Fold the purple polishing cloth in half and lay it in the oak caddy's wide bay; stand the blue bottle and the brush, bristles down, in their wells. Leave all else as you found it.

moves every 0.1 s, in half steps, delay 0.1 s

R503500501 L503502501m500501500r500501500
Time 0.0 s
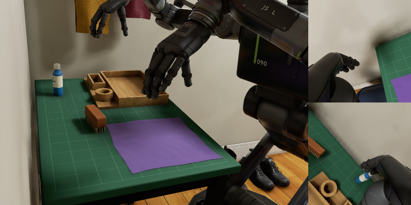C523 R467542506500600500422500437096t515488623i521606624m504606625r487607622l472604602e520532581 L513547394500600500578500563096t515512623i521394624m504394625r487393622l472396602e595525368

R504516500t500501500i500497501r500495500l500497502 L505514504500504500500t500497501i500502501r500502500l500501501
R504540498t500508502i500496501m500498500r500494500l500496502 L509532511500512500500t500492502i500504501m500502500r500504500l500503502
R510568490t500502501i500498501m500497500r500499500l500499501 L513558523500522500500t500496501i500504501m500504500r500504500
R516586480500502500500t500505501i500495500m500492500r500496500l500497501 L515576531499532503500t500490502i500505501m500505500r500506500l500504502
R527588462t500505500i500490500m500488500r500494500l500494503 L517586534499536503500t500499500i500503500m500502500r500502500l500501501
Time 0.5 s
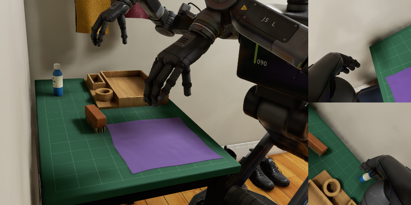C523 R468553504500600500422500438094t515493624i521601626m504602625r487602622l472601604e520543580 L514556399500600500586500551091t515505625i521400626m504398625r488399622l472399604e598531366

R538582445501504502500i500495500m500489500r500490500l500495503 L519588535501536502500i500501500r500504500l500503502
R545564436499504503500t500504500i500496500m500495500r500495500l501495502 L518584533500534500500t500494501i500504501m500503500r500504500l500504502e522542490
R542544440t500504500i500497500m500498500r500497500l501498501 L515572528501528502500t500500499i500502500r500502500l500502501e519532494
R539534446498504501500i500498500m500499500l500499500e480476484 L512564525501524502500t500499499i500503499m500505500r500503500l500502501
R542534443500506500500t500512501i500494501m500496500r500499500e469534460 L512566525501524502500t500500499i500502499m500505500r500504500l501503501
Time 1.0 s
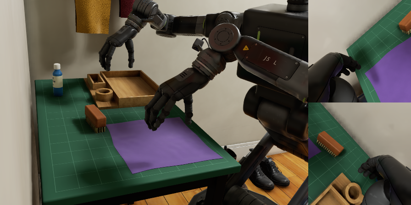C523 R477568491499600500420500440076t515501625i521592625m504592625r488593622l473593608e519540579 L517575406499600500596501527083t515502625i521405626m504402625r488404622l472403606e603542364

R549540427t500502500i500499500m500499500 L513578527500526500500t500496500i500504500m500505500r500504500l501504502
R555542417500504500500t500508500i500496500m500498500 L513578523500524500500i500502500m500501500r500503500
R557542416498506501500t500496499i500503499m500502500 L510564515501516502500t500489501i500506501m500502500
R559542417498506501500 L507540508501508502500t500499500i500501500m500502500
R558542418501504502500i500503500 L505520504t500496500i500503500m500503500
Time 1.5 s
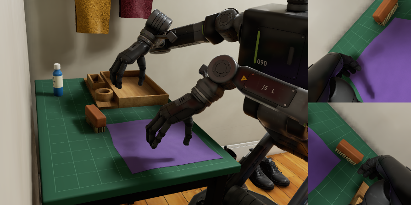C523 R490578472499600499417499444071t515504624i521591625m504591625r488592622l472593607e511562559 L519591411498600500599502510070t515494625i521410626m504407625r488408622l473407608e607552364

R556546419501504502500 Lt500489500i500506500m500504500
R550550425500506500500 Lt500503499i500499500m500501500
R542552440 L502500499
R529548461498502501500
R516536480 Lm500499500
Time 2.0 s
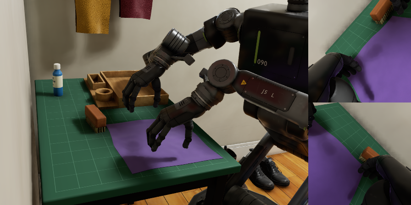C523 R501590455499600499415499447074t515503624i521592626m504592625r488592622l472593607e510575540 L519592411498600500599502510072t515497624i521410626m504409625r488408622l473407608e607552364

R508518493
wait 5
R503502501 L503502501
hold
hold
R502502499 L502502499
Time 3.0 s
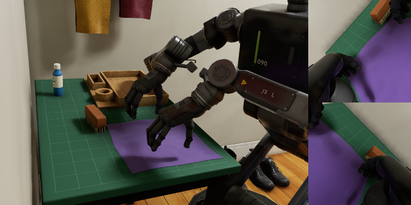C523 R502592455498600499415498447074t515503624i521592626m504592625r488592622l472593607e511576540 L519592411498600500599502510073t515497624i521409626m504409625r488408622l473407608e607552364

R502508499 L502508499
R502514499 L504514498
R503522501 L504522500
R503526501 L503526501498500501500
R503530501 L503528501
R500528500 L503528501
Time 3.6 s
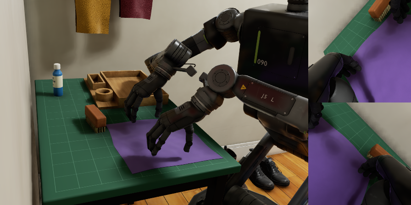C523 R502596455499600499415498447074t515503624i521592626m504592625r488592622l472593607e513578542 L519596411498600500599502510073t515497624i521409626m504409625r488408622l473407608e608555365

R500524500 L503526501
R502518499 L503520501
R502512499
R503508501503500501500
L502508499t500500501
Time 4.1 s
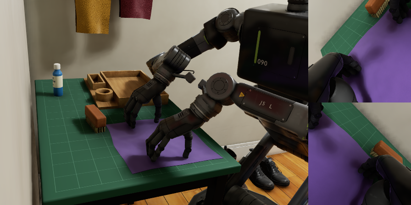C523 R502600455499600499415498447074t515502624i521592626m504592625r488592622l472593607e514579543 L520600411498600499599502510073t515497624i521409626m504409625r488408622l473407608e608556366

Rt500502501i500498500m500498500r500497500l500498501 Lt500498501i500501500m500502500r500502500l500501501
Rt500505501i500499500m500499500r500494500l500495502 Lt500497501i500499500m500501500l500503501
Rt500509500i500497500m500498500 Lt501492500i500501500m500501500r500505500l500505501
Rt501514500i500496500m500497500 Lt500499500m500501500r500501500l499499500
R500508500498500501500i500496500 Lt501498500r500504500l499500500
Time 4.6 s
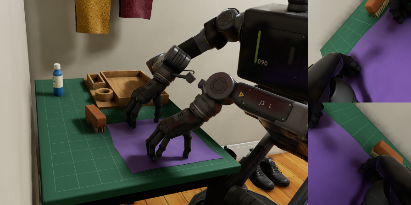C523 R502600455499600500415499447070t515504624i521589626m504590625r488587622l472589609e514579542 L520600411499600500599501510071t514497624i521410626m504410625r488412622l473413610e608556366

Ri500497500m500497500r500498500l500499500 Lt501493500i500503500m500503500l499500499
Rt501512500i500498500m500497500l500498500 Lt501488500i500505500m500504500r500503500l500502500
Ri500498500r500498500 Lt501487500i500505500m500504500r500502500l500501500
Rt501513500i500498500m500497500r500498500l500498500 Lt501486500i500505500m500505500r500503500l500502500
Rt501514499i500497500m500497500 Lt501486500i500504500m500505500r500503500l500503500
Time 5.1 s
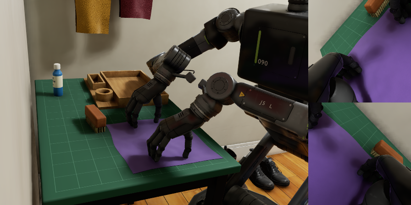C523 R502600455499600500415499447065t515507624i521585626m504588625r488585622l472586609e514579542 L520600411499600499599501510065t514494624i521415626m504413625r488416622l472414609e608556366

Rt501514499m500497500r500498500 Lt501486500i500504500m500505500r500504500l500504500
Rt501514499i500497500m500496500r500498500l500498500 Lt501486500i500504500m500504500r500504500l500503500
Rt501513500i500497500m500495500r500496500l500496500 Lt501486499m500504499l500503500
Rt501513499i500496499m500495499r500496500 Lt501486499i500503499r500503500
Ri500497500m500496500r500496500l500497500 Lt501486499i500504500m500504500r500503500l500503500
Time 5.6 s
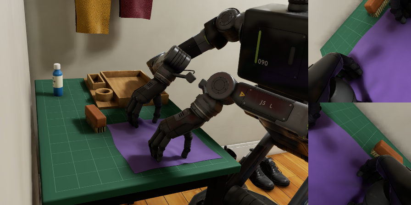C523 R502600455499600499415499447054t515512624i521580626m504583625r488581622l472582609e514579542 L520600411499600499599501510053t514489624i521421626m504420625r488421622l472419609e608556366

Rt501514499i500497500m500497500r500497500l500497500 Lt501487499i500504499m500504500r500504500l500504500
Rt500499500i500501500r500501500l500501500 Lt501488499i500503500r500504500l500504500
Rt500501500i501500500m499500500r500499500l500499500 Lt501487499i500504500m500503500r500504500l500504500
Rt500506500i500497500m500499500r500495500l500496500 Lt501499500i500498500m500499500r500497500l500497500
Rt501511499i500494500m500498500r500495500 Li500497500
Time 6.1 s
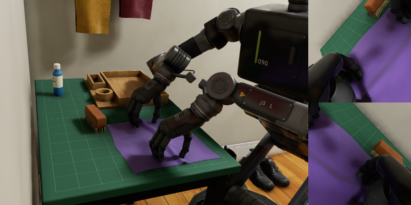C523 R502600455499600499415499447050t515513624i521577625m504579625r488576622l472578609e514579542 L520600411499600500599501510044t514485624i521426625m504425625r488426622l472424609e608556366

R500508500t501514499i500494500m500497500 Lt501498500
Ri500496499l500498500
Rt501515498i500497499m500497499r500498500l500497500 Lr500503500l500503500
Rt500503500i500504500m500499500r500502500l500502500 Lt501493499i500502500m500501500r500506500l500505500
Lt501488499i500505500m500502500l500505500
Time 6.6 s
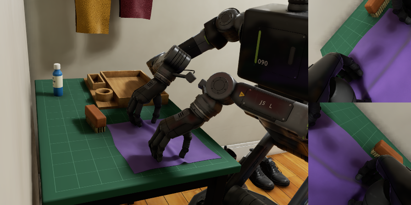C523 R502600455499600499415499447039t515519624i521571624m504575625r488573622l472574609e514579542 L520600411498600499599502510048t515486624i521423625m504423625r488424622l472422609e608556366

Lt501486499i500505500
Lt501486499i500504500m500502500
Lt501486498i500503499m500502500r500502500l500502500
Rr500497500l500497500 Lt501487498i500503499m500503500l500503500
Rt501506499i500498500m500499500r500495500l500495500 Lt501489499i500503500m500503500r500503500l500503500
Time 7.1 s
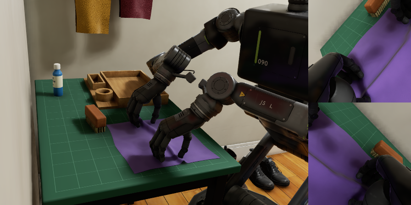C523 R502600455499600499415499447043t515518624i521575625m504576625r488575622l472577609e514579542 L520600411499600499599501510035t515479624i521430624m504426625r488429622l472427609e608556366

Rt500503500i500499500m500498500r500499500l500499500 Lt500502501i500496501m500500501r500497500l500497500
Rm501500500r500498500l501498500
Rt501508499i500498500m500499500 Lt501504501
Rt500502500i500499500r500502500l500502500 Li500499500
Rt500504500r500498500l500498500 Lt501503501
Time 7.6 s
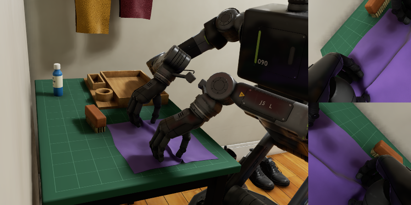C523 R502600455499600499415499447040t515518624i521573625m504574625r488572622l473574609e514579542 L520600411498600499599502510036t515479624i521427625m504427626r488427622l472425609e608556366

Rt501509499i500498500m500498500
Rt500501500i500501500m500501500r500499500l500499500 Lt501499500m500501500r500504500l500504500
Rt500506499i500499500m500499500r500498500l500498500 Lt501494499i500503500m500502499r500506500l500506500
Rt501510499i500497500m500498500 Lt501490498i500505499m500503499
Rt501513498i500495499 Lt501488498i500505499m500503499
